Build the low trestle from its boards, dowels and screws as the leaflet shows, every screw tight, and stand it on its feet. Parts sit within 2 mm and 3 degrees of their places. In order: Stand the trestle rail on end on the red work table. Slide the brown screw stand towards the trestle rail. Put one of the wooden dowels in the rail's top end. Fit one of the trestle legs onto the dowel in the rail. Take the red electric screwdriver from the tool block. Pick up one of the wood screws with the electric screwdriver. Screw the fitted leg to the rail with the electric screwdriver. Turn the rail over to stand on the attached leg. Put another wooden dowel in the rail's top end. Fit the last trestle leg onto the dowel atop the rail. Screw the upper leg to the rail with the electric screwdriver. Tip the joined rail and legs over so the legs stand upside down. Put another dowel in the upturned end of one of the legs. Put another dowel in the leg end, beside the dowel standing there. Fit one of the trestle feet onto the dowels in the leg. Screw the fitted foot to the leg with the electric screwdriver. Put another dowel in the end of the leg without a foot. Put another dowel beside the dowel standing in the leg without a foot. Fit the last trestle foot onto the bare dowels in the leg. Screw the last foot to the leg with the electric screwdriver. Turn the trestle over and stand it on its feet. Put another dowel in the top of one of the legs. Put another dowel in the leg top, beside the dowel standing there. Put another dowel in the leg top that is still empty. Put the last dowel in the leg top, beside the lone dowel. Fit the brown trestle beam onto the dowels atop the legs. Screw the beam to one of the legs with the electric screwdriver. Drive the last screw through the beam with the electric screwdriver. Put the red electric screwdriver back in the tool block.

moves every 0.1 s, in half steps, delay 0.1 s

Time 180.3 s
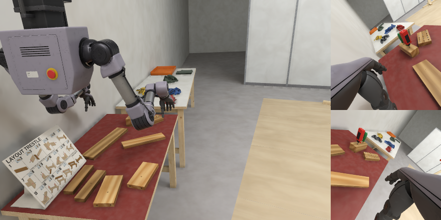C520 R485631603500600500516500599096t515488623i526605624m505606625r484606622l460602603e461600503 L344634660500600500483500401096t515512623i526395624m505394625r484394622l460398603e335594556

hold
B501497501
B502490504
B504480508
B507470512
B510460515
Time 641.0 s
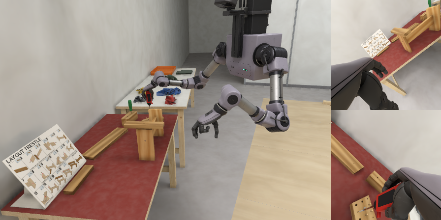C520 R450636704497599515404493527032t494520621i522562623m505570625r486578622l468565609e554607701 L536623497499600499599500483076t515499624i525408625m505408625r489460566l473462560e625617511

Rm501484494r504492498
Rm501484494r504492498
Rm501484494r504492499
R499496496500498500500m501484494r504492499 L497500503t500498500i500503500m500502500
R501488478501492502500m501484494r504492499 L485504512508500504500t500494500i499506500m500505500
R502476457499486504500m501484494r504492499 L469510526515500505500i499506500m500505500
R502466429499478509500m501484494r504492498 L451516541524500508500t500495500i499506500m500505500
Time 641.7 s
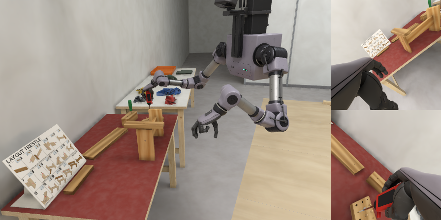C520 R450635703497599515403493525032t494520621i522562623m505570625r486578622l468565609e554607700 L534623498498600500599502483072t515497624i524411625m505410625r489460566l473462560e624618512

R502456412500472511500m501484494r504492498 L437518555532498512500t500495500i499506500m500505500
R503452403500468511500m501484494r504492498 L432520559535498515500t500495500i499506500m500505500
R503450397497468510500m501484494r504492499 L428524560535498515500t500495500i499505500m500505500
R502450399497468510500m501484494r504492499 L429524562535498515500t500495500i500505500m500505500
R501448397497466510500m501484494r504492499 L427522562535498515500t500496500i500505500m500505500
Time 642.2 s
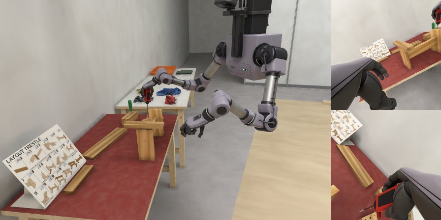C520 R450625680485598512401484501032t494520621i522562623m505570625r486578621l468565609e555612693 L519628512489596527598515486055t515489624i523420625m505418625r489460566l473462560e614621523

R503448395497464510500m501484494r504492499 L427524562537498514500t500496500i500505500m500505500
R501448397499466509500m501484494r504492498 L429524562537500514500t500496500i500505500m500505500
R501446397500466506500m501484494r504492498 L427526562537498514500t500496500i500505500m500505500
R502446399501466504500m501484494r504492498 L427526562535498515500t500496500i500504500m500505500
R505446401501466502500m501484494r504492499 L429524562535498515500t500496500i500504500m500505500
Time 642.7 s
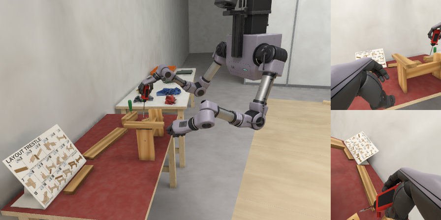C520 R451612653474596505407476472032t494520621i522562623m505570625r486578621l468565609e550615675 L499634530478580556595530495041t515483624i523428625m505426625r489460566l473462560e604622534

R505446396503464501500m501484494r504492499 L429526562535498515500t500496500i500504500m500505500
R505446396504466499500m501484494r504492499 L435524555533498514500t500496500i500504500m500505500
R505444396506466498500m501484494r504492499 L447520547527498511500t500496500i500505500m500505500
R506444398508466497500m501484494r504492498 L463514533520496508500t500496500i500505500m500505500
R507444395507466495500m501484494r504492498 L475510520513498506500t500495500i500505500m500505500
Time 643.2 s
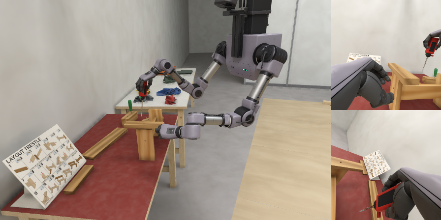C520 R452598627473596500420477445032t494520621i522562623m505570625r486578622l468565609e542611651 L482639545470557576591541506028t515477624i522435625m505434625r489460566l473462560e593618540

R505448396509468495500m501484494r504492498 L488504509t500495500i500505500m500505500
R506448394509468495500m501484494r504492499 Lt500495500i500505500m500505500
R507454395509468495500m501484494r504492499 Lt500495500i500504500m500505500
R509460395508468493500m501484494r504492499 Lt500495500
R511470388506468494500m501484494r504492499 Lt500495500
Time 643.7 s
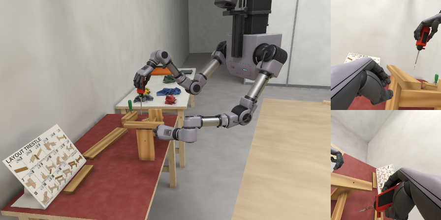C520 R454585600478597500439486422032t494520621i522562623m505570625r486578621l468565609e535596627 L479640548467552579590543509013t515470624i521442625m505442625r489460566l473462560e591617541

R513480387506468494500m501484494r504492498 Lt500495500
R514492402504474494500m501484494r504492498 Lt500496499i500503499m500502499
R513498417502480495500m501484494r504492498 Lt501488496i499507498m500507497r500500498l500500498
R510502439499486496500m501484494r504492499 Lt500499500i500501500m500501500r500500501l500501500
R506502464499490498500m501484494r504492499 Lt501494498i500502499m500502499r500500499l500500499
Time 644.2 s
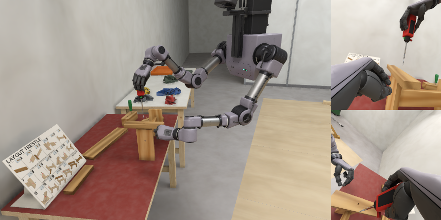C520 R457582573484599500460494409032t494520621i522562623m505570625r486578621l468565609e534582612 L479640548467552579590543509000t515461623i521446624m505446624r489460565l473462559e591617541

R503500484m501484494r504492499 Lt500504502i500497501m500496502r500500501l500500501
Rm501484494r504492499l500501500 Lm500497501
Rm501484494r504492498
Rm501484494r504492498 Li500499500
R498498501m501484494r504492498
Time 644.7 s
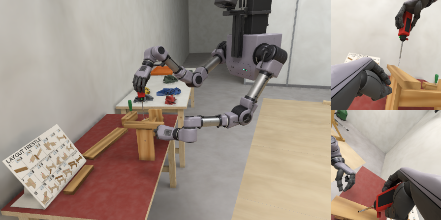C520 R458582568485599499464494407032t494520621i522562623m505570625r486578621l468566609e535581610 L479640548467552579590543509004t515463625i521444625m505444625r489460566l473462560e591617541

Rm501484494r504492499l500499500
Rm501484494r504492499
Rm501484494r504492499
Rm501484494r504492499
R498498501m501484494r504492498
R496498501m501484494r504492498l500501500
Rm501484494r504492498
Rm501484494r504492499
Rm501484494r504492499
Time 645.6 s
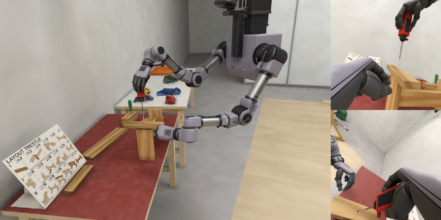C520 R458582569485599499464494407032t494520621i522562623m505570625r486578621l468565609e534581610 L479640548467552579590543509004t515463625i521444625m505444625r489460566l473462560e591617541

Rm501484494r504492499l500499500
Rm501484494r504492499
Rm501484494r504492498
Rm501484494r504492498
Rm501484494r504492498
Rm501484494r504492499l500501500 L498500501
R499504498498500501500m501484494r504492499 L496498506
R499508498m501484494r504492499 L494494513
R499516498m501484494r504492499 L493490522
R499518498m501484494r504492498l500499500 L491490527
R499520498m501484494r504492498 L490490525500498500500
R500516500m501484494r504492498 L490490520
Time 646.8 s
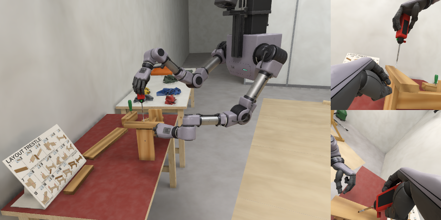C520 R458585568485599498464493407032t494520621i522562623m505570625r486578622l468566609e535583611 L478638552467552579590543509004t515463625i521444625m505444625r489460566l473462560e590617544

R500510500m501484494r504492499 L495492515
R500504500499500503500m501484494r504492499 L497496510
Rm501484494r504492499
Rm501484494r504492498l500501500
Rm501484494r504492498
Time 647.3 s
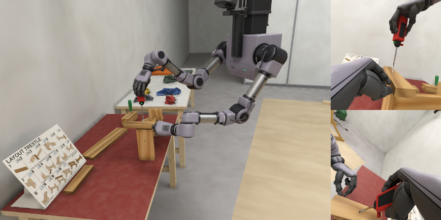C520 R458588568484599498464492407032t494520621i522562623m505570625r486578622l468565609e536585611 L476637555467552578590543510004t515463625i521444625m505444625r489460566l473462560e589617547

Rm501484494r504492498
Rm501484494r504492499
Rm501484494r504492499l500499500
Rm501484494r504492499 L499500503
Rm501484494r504492499
